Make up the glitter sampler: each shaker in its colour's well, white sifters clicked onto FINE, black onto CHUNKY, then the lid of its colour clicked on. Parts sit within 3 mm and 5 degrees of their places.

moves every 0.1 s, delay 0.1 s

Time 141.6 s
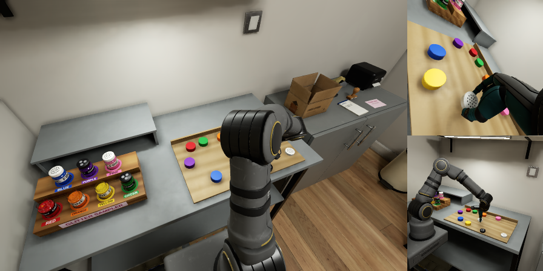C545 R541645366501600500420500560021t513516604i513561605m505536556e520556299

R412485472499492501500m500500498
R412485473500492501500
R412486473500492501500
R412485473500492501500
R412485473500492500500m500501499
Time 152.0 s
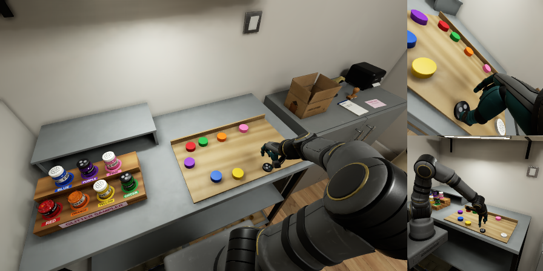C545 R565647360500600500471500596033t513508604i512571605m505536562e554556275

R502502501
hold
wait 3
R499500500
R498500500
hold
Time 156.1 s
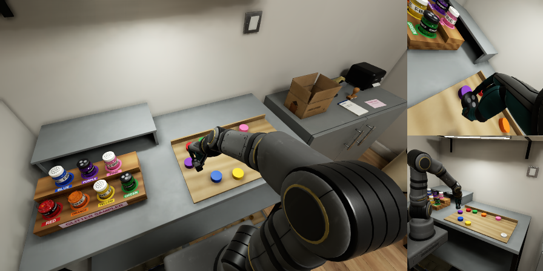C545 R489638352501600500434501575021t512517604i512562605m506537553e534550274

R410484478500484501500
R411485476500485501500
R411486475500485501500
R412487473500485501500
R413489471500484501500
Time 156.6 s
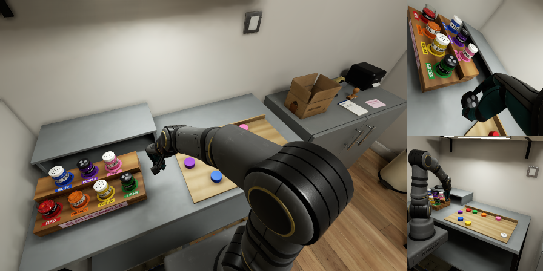C545 R456632344501600500421501561021t512517604i512562605m506537553e523550278

R413490469500484501500
R414492468500484501500
R415494467500485501500
R415496465500485501500
R416498464500485501500
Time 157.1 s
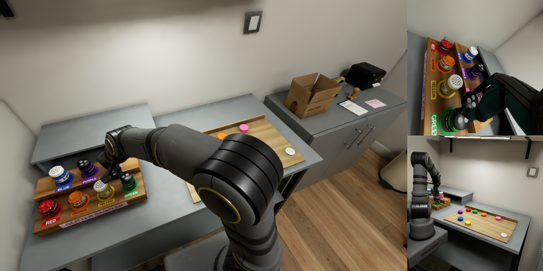C545 R424629333501600500410501544021t512517604i512562605m506537553e507554283

R417500463500485501500
R418502463500485501500
R424503465500486501500e448534503
R432505468500487501500e451536502
R446509474500489501500
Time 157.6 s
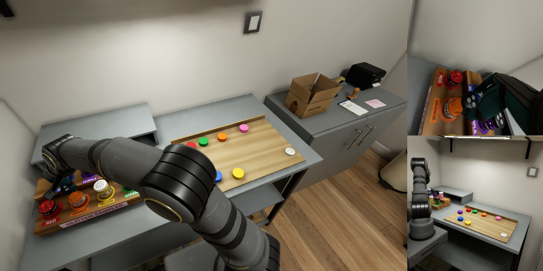C545 R393629319501600500404501527021t512517604i512562605m506537553e487564285

R460512481500492501500
R476511490
R488507495
hold
hold
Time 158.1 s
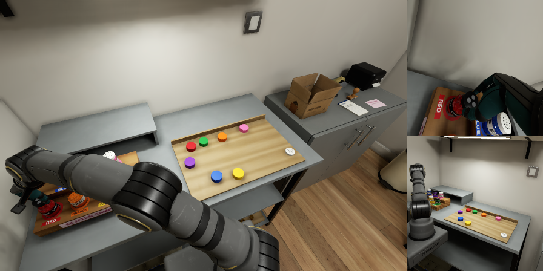C545 R381633313500600500402500518021t512517604i512562605m506537553e480572286

hold
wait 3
R502498501
hold
hold
hold
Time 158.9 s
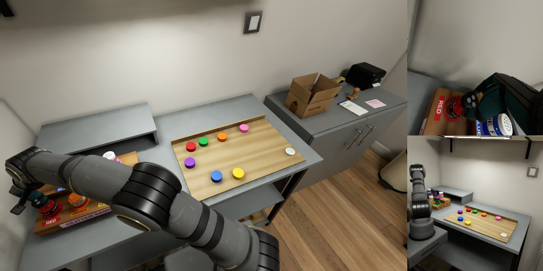C545 R381633313500600500402500518021t512517604i512562605m506537553e480571286

hold
R501501501
R502502500
R502504500
R502506500
R501507500
R501508500
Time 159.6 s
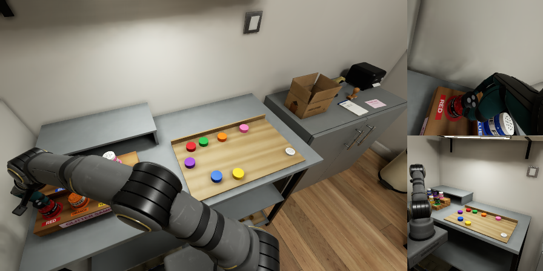C545 R381634313500600500402500518021t512517604i512562605m506537553e480571286

R501506501
hold
R501501501
hold
hold
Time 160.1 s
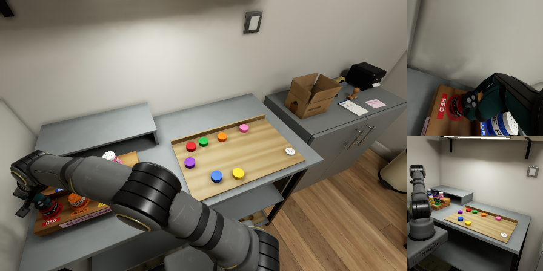C545 R381636313500600500402500518021t512517604i512562605m506537553e480572286

Rt500510498i501490498
Rt500503500i500497500
Rt500499500i500501500
Rt500499500i500501500
Rt500498500i500502500
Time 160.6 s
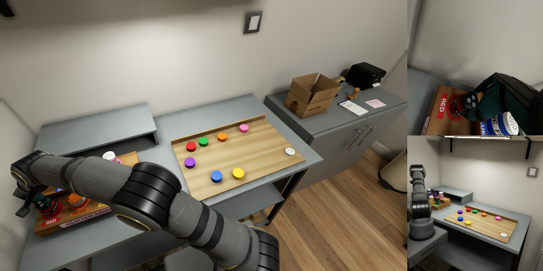C545 R381636313500600500402500518025t512514604i512565605m506537553e480572286

Rt500498500i500502500
Rt500496500i500504500
Ri500502500m500500501
Rm500499505
Ri501500500m500500505
R501498501t501498500i501502500m500500505
R501492501m500500505
R501485500
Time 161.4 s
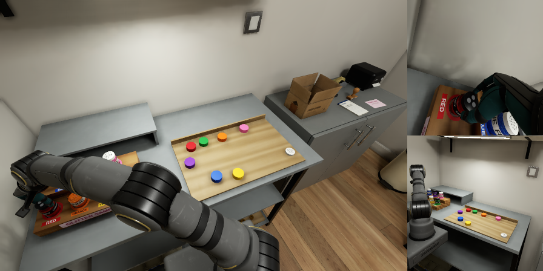C545 R381636313500600500402500518030t512510604i513568605m506537559e480572286

R504484500
R508487499
R517494498
R522499497
R521503497
